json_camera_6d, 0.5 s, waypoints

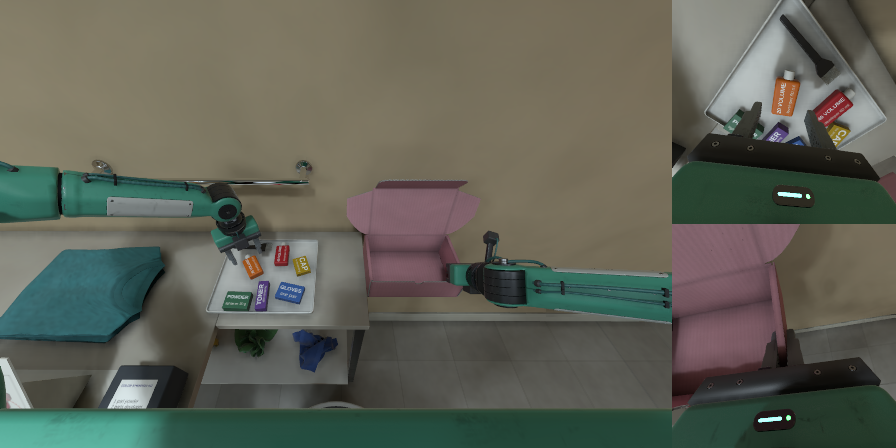R 331 124 694, 0 3 100, 100 1 0, 9. L -263 90 728, 0 68 73, 84 -40 36, 64. Base. Head 0 47. Camera 678, 0 -68 -73
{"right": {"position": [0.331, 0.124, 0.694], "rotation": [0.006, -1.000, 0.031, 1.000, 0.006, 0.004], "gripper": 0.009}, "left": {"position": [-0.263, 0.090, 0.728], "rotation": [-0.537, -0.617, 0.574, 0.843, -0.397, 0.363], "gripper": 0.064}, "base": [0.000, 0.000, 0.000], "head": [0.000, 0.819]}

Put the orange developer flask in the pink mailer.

{"right": {"position": [0.331, 0.124, 0.694], "rotation": [0.008, -1.000, 0.029, 1.000, 0.008, 0.007], "gripper": 0.000}, "left": {"position": [-0.263, 0.136, 0.782], "rotation": [-0.537, -0.619, 0.573, 0.843, -0.404, 0.354], "gripper": 0.064}, "base": [0.000, 0.000, 0.000], "head": [0.000, 0.819]}
